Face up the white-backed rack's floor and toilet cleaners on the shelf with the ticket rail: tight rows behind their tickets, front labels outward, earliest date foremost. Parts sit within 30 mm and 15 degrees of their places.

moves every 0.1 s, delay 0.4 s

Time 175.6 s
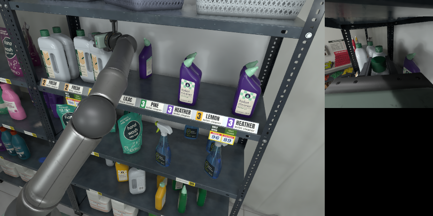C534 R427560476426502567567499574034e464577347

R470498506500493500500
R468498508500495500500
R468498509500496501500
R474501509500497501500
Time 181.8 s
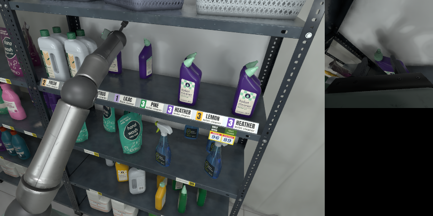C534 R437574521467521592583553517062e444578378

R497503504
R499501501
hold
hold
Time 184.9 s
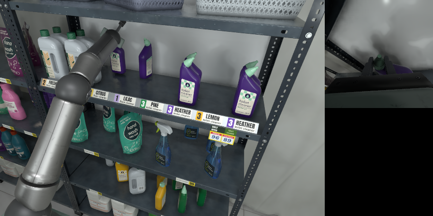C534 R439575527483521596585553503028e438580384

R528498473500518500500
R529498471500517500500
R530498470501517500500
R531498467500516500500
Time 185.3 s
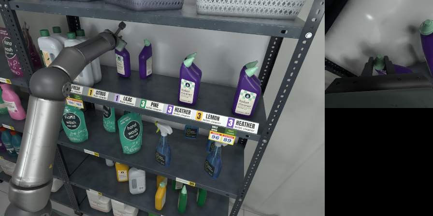C534 R450575518510520597582554480028e428571373

R530498466500516500500
R533499462500516500500
R533498460500515500500
R533498458500514500500
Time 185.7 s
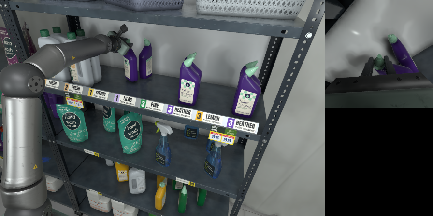C534 R464575505535520592574555460028e414566367

R531499457500512500500
R530499457500511500500
R529499457500510500500
R525499461499507500500
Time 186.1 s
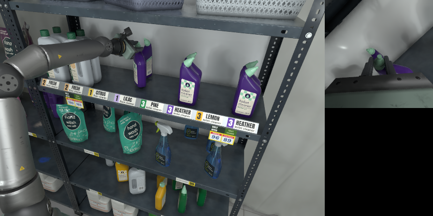C534 R479574488554520581562555445028e402564363

R522499465500504500500
R517501473500502500500
R510503483
R504505493
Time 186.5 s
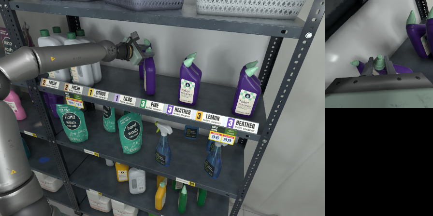C534 R493575470566521572552556436028e397563358

R501505498
R500503500
R499501500
hold
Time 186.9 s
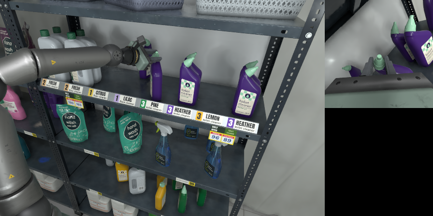C534 R500576460568521570551556434028e400561351

R500500500
hold
hold
R500501500500500500522
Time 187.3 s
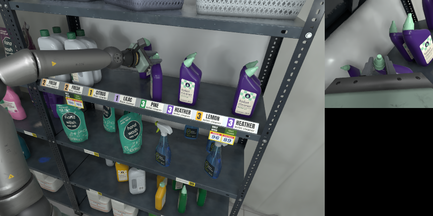C534 R501577459568520570551556435028e400561351

hold
hold
hold
R501499499
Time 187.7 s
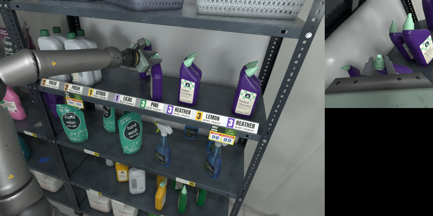C534 R501577459568521570551556435029e400561351

R502496499
R500495497
R495496494
R489497490
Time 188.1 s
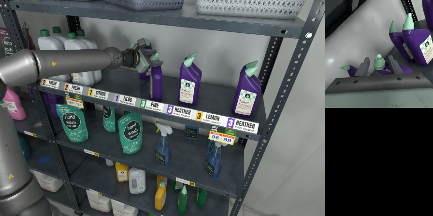C534 R501577459568521570551556435050e400561351

R485497487
R487495486500501500500
R495491486499503499500
R506489488499505498500
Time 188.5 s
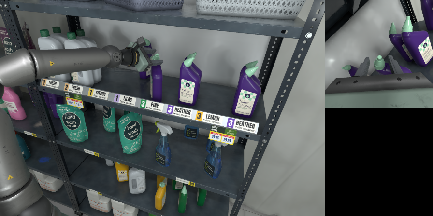C534 R500576457568521570551556435050e400561349

R516489492499506497500
R524490495498507496500
R529492496497506496500
R533493497497505496512
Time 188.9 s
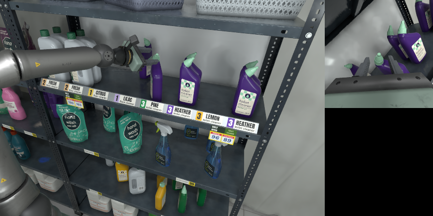C534 R496573451570520568549555433050e394561345

R539493496496505495500
R541494496496504495500
R540495496496502495500
R538496495496500495500
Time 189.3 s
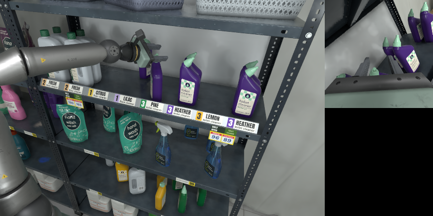C534 R507568449577518561546550427050e394562352

R534498496496499496500
R529500497496498497500
R524501497497497497500
R522501497498496497500
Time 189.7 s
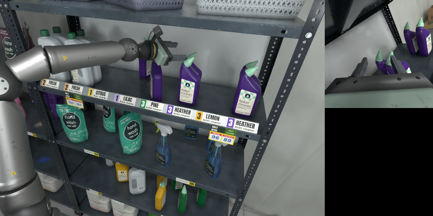C534 R525566448581515556546542422062e405563359

R519501498497496498500
R517502497497496498500
R514502497497495498500
R514502496497495498500
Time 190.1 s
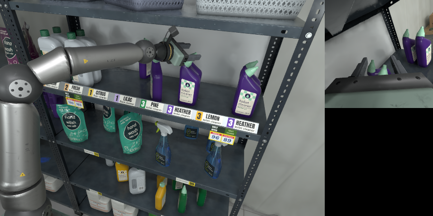C534 R537566448580514558551535421062e418563358

R513503496498495498500e520501487
R510504497497494499500e519502486
R509504496496493499500e520503483
R509505494496492498500e521504480
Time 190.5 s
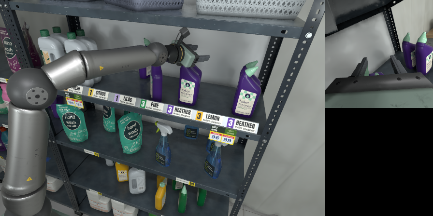C534 R545566447577514563557529423062e429563353

R508506494496491497500e523505477
R507509493496489497500e525507474
R505511490495486497500e528510469
R503512489495484496500e530513466
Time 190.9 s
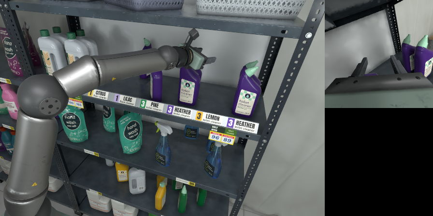C534 R550568445571515569565524428062e438564347

R501512489496483495500e529515468
R498512490496483495500
R497513490496483494500
R496513490497483494500
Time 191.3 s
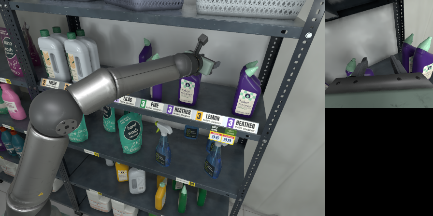C534 R553573441558517580578516440062e449567336

R497514490498483495500
R496512492498485496500
R497509494499490497500
R497506496499494498500
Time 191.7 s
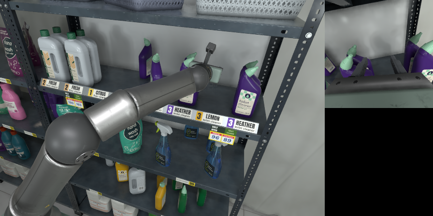C534 R552578436537518591592506461062e461574324

R499503498500497499500
hold
R500500500
hold
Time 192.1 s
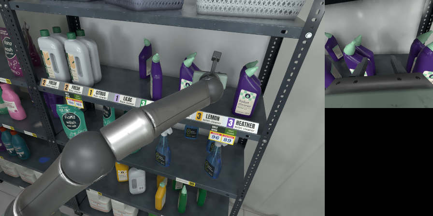C534 R551583433520518596598500479062e469581319

R498499500499501500500
R494497502498503502500
R487495502496506504500
R481492502494509507500
R477489503493512508500
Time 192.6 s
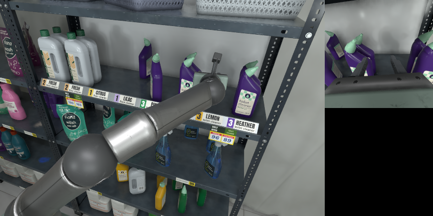C534 R550583432519518597598499481062e470582318

R475489505493513509500
R475489506493514509500
R476490507494515509500
R477490510495515508500
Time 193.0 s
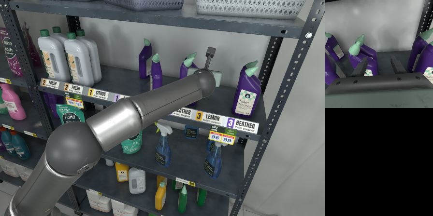C534 R545581433526525593596504472062e461574320

R480491512497516508500
R483492514498516508500
R485493516499515507500
R486495516500516506500
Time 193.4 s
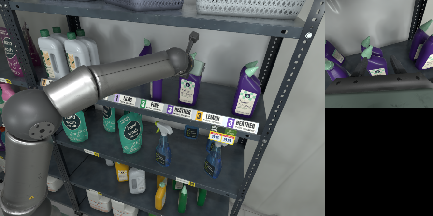C534 R534576435541539583587512452062e440563331

R486497515501516505500
R487497514502514504500
R491498510502511502500
R495499506501507501500
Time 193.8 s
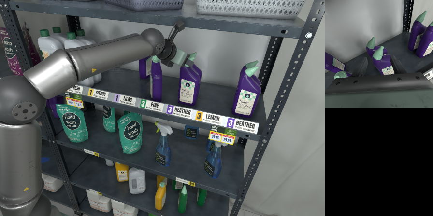C534 R526572441554547570571519432062e430561338

R497499502501503501500
hold
hold
hold
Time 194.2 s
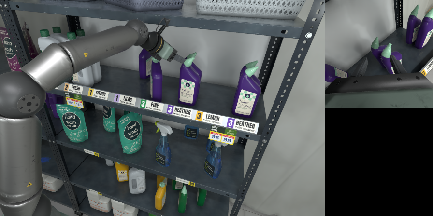C534 R520571447565549558554524419062e427561343

B500497500
B500486500
B500472500
B500464500
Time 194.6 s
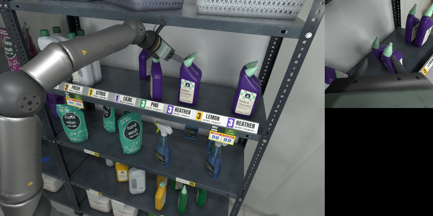C534 R519571447566549557552525418062e427561343

B500467500
B500481500
hold
R497499502
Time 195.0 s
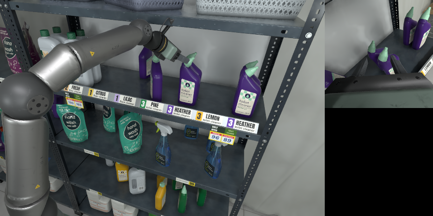C534 R527571444566549557552525418062e433561341

hold
hold
hold
R499500501
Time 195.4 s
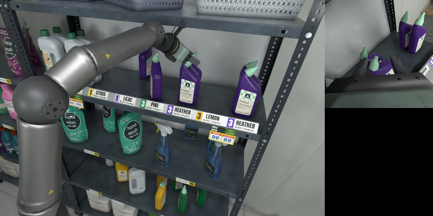C534 R534571442566549557552525418062e442561338

R496501503501503500500
R492501505502507500500
R485500509504511499500
R480501512505514499500
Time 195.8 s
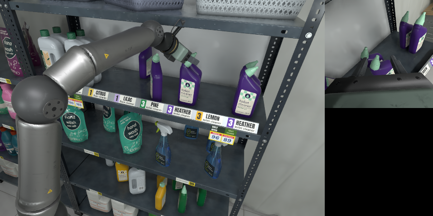C534 R533571442566549557552525418062e442561338

R475501513506515498500
R472500512507516497500
R469499511508516497500
R468499510508516496500
